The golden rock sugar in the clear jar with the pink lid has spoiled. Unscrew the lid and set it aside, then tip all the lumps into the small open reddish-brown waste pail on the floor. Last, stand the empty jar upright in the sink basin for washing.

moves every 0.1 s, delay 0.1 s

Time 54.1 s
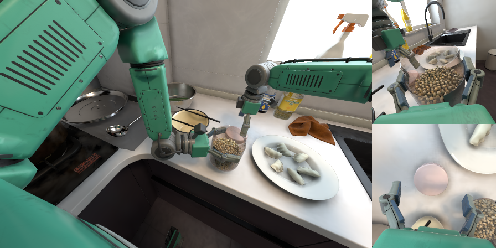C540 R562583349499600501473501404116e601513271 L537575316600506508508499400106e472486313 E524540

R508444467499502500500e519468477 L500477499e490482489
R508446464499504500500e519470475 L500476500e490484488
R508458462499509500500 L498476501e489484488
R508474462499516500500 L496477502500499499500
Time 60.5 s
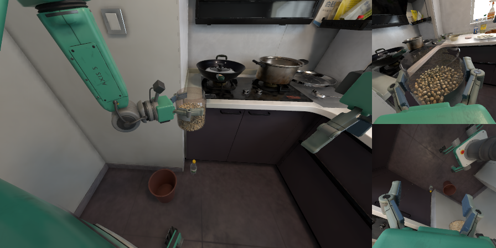C540 R576548292500600500405500469116e627483225 L507555343591504540540499408106e445470308 E524540

hold
R499499498
R500503499e500505502 L500502499e500505501
R500509499e500511502 L500508499e500511501
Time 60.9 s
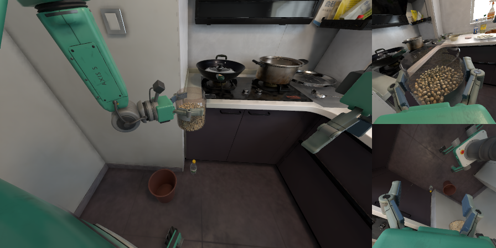C540 R576548292500600500405500469116e627483225 L507555343592504540540499408106e445470309 E524540

R500515499e500518502 L499514499e501517500
R499520499e500521502 L499519499e501522502
R499525499e500523503 L500524499e502526506
R500523499e500522503 L500522499e501524504
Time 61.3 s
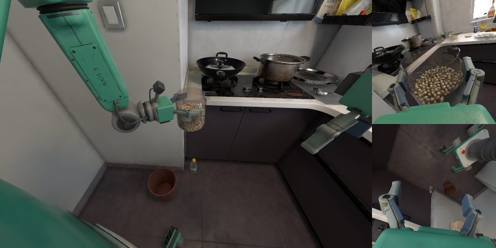C540 R575549292500600500405500469116e627484226 L507556343592504540540499408106e445472310 E524540

R500519499e500522502 L499518499e500521501
R500517498e500521501 L499517498e500520499
R500518498e500521501 L499517498e500520499
R500519499e500521502 L500518499e500520500
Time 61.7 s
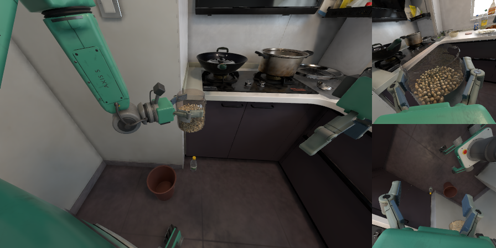C540 R576550292500600500405500469116e627484226 L507557343592504540540499408106e445472310 E524540

R499518499e500521502 L500517499e500520500
R499519499e500521502 L500518499e501521501
R500519499e500521502 L499518499e501521501
R500518499e500521502 L499517499e500520500
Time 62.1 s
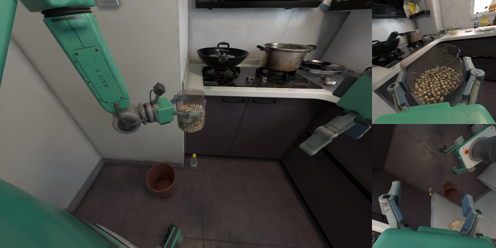C540 R576550292500600500405500469116e627484226 L507557343592504540540499408106e445472310 E524540

R500517499e500521501 L500517499e500519499
R499516498e500521501 L500515498e500518497
R499512498e499519500 L500511498e499515494
R500506499e499512501 L499505499e499509496
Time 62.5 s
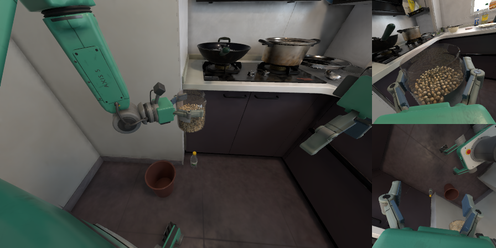C540 R576549292500600500405500469116e627484225 L507556343592504540540499408106e445471309 E524540

L499499499
hold
hold
hold
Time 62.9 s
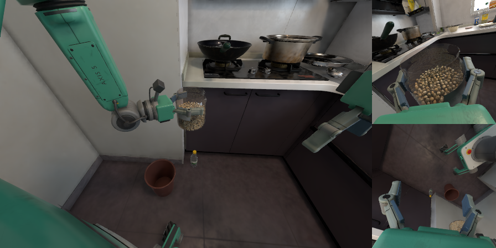C540 R576548292500600500405500469116e627483225 L507555343591504540540499408106e445470308 E524540

R499499499 L499501500
L494515502500497500500
L487532505500494500500
L481548508500491500500e509548543
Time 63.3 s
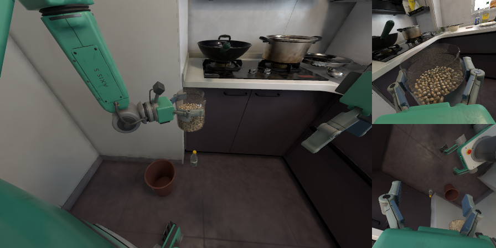C540 R576548292500600500405500469116e627483226 L505562344590504544544499410106e446476315 E524540

L477558510500489500500e508562548
L475563510500489500500e503571546
L475564509500489500500e485575542
L475564509500488500500e464577536
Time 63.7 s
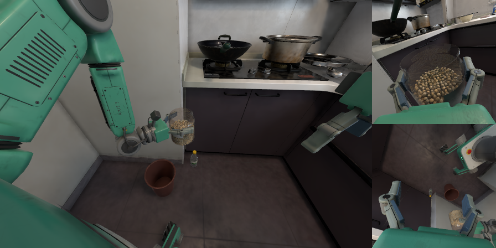C540 R576548292500600500405500469116e627483225 L494590349581503558558500419106e445506335 E524540

L475562510500488500500e452577526
L475562510500489500500e459574515
L476562509499489501500e470570506
L477562509499489501500e470568498
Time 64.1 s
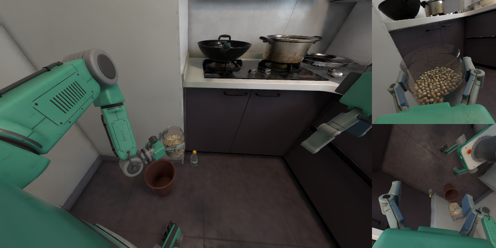C540 R576548292500600500405500469116e627482225 L484618353569503572572500431106e428539343 E524540

L477562509500489500500e477565493
L476562509499490500500e486562488
L479563509498490498500e488561483
L485562507494492492500
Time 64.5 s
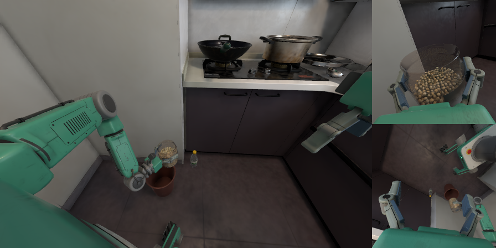C540 R576548292500600500405500469116e627482225 L474644357558502581582499442106e420569338 E524540

L491562504490496486500
L498559502487498482500
L500554501486499480500
L502542500486500480500
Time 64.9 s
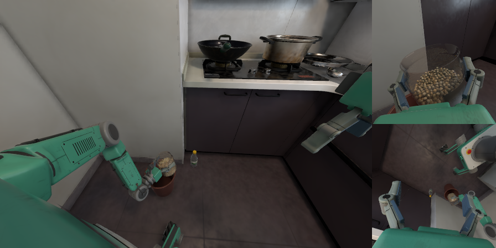C540 R576548292500600500405500469116e628483225 L470672359553502585582474449106e421592326 E524540

L502529501486500480500e509527482
L503515501488499482500
L501507501490499484500
L500505501488499481500
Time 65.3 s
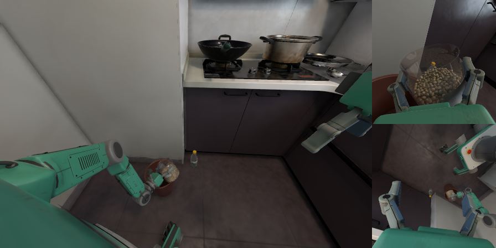C540 R576548292500600500405500469116e627482225 L470684359553503585571444458106e423600320 E524540

L499507501484500476500
L498507501483499472500
L497508501482499471500
L497507502482499472500
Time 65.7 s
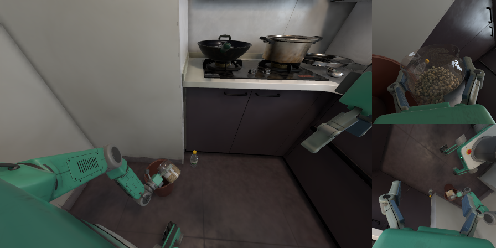C540 R576548292500600500405500469116e627483225 L469689360553503585545414475106e421605315 E524540

L496504502484499474500
L496502502485499476500e500505495
L496502502486499478500e501504496
L496501502487499480500e498504497
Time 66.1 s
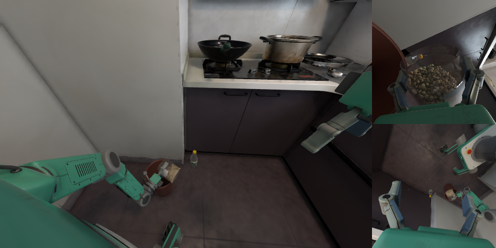C540 R576548292500600500405500469116e627483225 L467692361553503585509400498106e421607313 E524540

L495500502488500481500e498504498
L495498503490500482500
L495497503490499484500
L495495503490499484500
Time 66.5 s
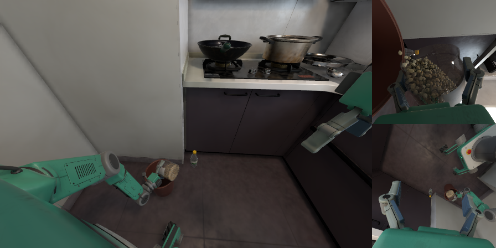C540 R576548292500600500405500469116e627483225 L465692363553503585479404517106e419608312 E524540

L495495503490500484500
L495495502490500484500
L494495502490499484500
L495495503490499483500
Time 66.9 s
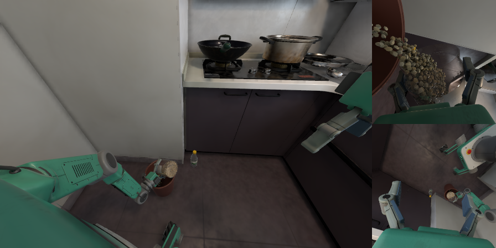C540 R576548292500600500405500469116e627483225 L462691364553503585457415530106e417607312 E524540

L495495503489500482500
L494495503489500482500
L493495503488499481500
L494496503487499480500
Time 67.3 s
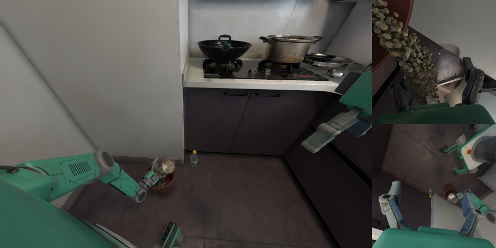C540 R576548292500600500405500469116e627483225 L460690366553503585438433541106e414606313 E524540

L494496503487499480500
L494496503488499481500
L495497502490500482500
L497498502491500485500
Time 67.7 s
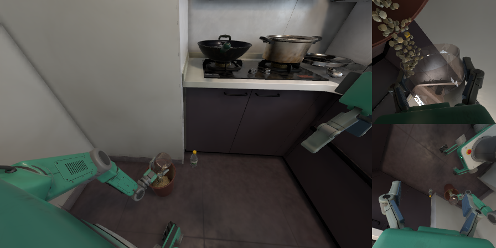C540 R576548292500600500405500469116e627483225 L457689368553503585421467551106e411605312 E524540

L498498502493500489500
L499497501496500494500
hold
hold
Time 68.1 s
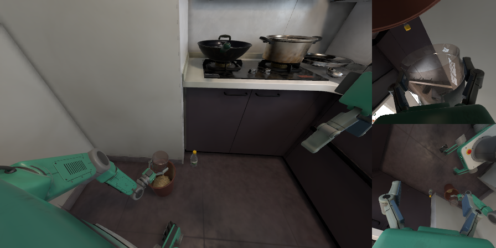C540 R576548292500600500405500469116e627483226 L457689368553503584418479553106e411605312 E524540

L500498499
hold
hold
L499498500
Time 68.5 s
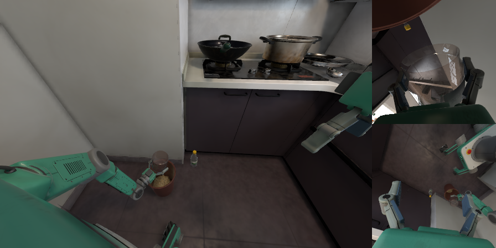C540 R576548292500600500405500469116e627483226 L457689368553503584418479553106e411605312 E524540

hold
hold
L500498500
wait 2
L503496498505500508500e504498503
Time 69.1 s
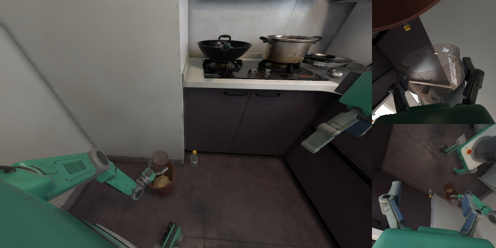C540 R576548292500600500405500469116e627483225 L457689368553503584418479553106e410605312 E524540

L506493496511500517500e504496506
L508490495515500524500
L509489493518501528500
L510488493520501531500
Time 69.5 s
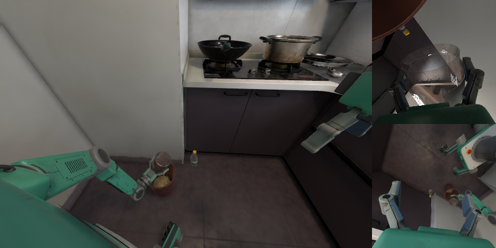C540 R576548292500600500405500469116e627483225 L459687367553503585428448547106e411602315 E524540

L510489493520501532500
L510487494520501531500
L510486494520501531500e505490510
L508483494520501532500e504487512
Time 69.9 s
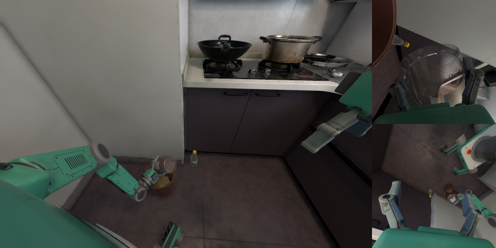C540 R576548292500600500405500469116e627483225 L463682364552503585463411526106e412598319 E524540

L507479495520501532500e501484513
L506476496520501531500e500482514
L506476496520502531500e502481514
L506476496520502532500
